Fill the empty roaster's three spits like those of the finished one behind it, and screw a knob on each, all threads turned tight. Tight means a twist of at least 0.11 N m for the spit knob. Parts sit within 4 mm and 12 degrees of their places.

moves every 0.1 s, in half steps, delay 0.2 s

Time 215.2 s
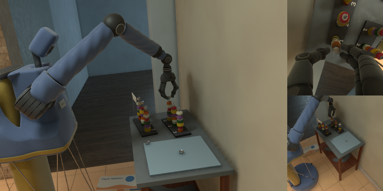C518 R534636655500600500415500448029t500474676i515525678m485525678e461503574

R496498500500402500500e485494521
R496498500500406500500e497500508
R496496500500408500500e504504500
R496496500500406500500e506506498
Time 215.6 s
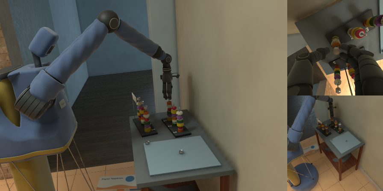C518 R534636656500600500478499402029t500474676i515525678m485525678e454498580

R496496500500408500500e506506500
R496498500500408500500e506506500
R496498500498406500500t500504500i500496500m500496500e506508502
R496498500498408500500e506508502
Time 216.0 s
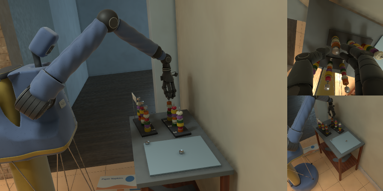C518 R533636655500600500547500412029t500474676i515525678m485525678e454498580

R496498500500420500500t500504500i500496500m500496500e506508500
R498496500500456500500t500504500i500496500m500496500
R498496500500488500500t500504500i500496500m500496500
Rt500499500i500496500m500496500
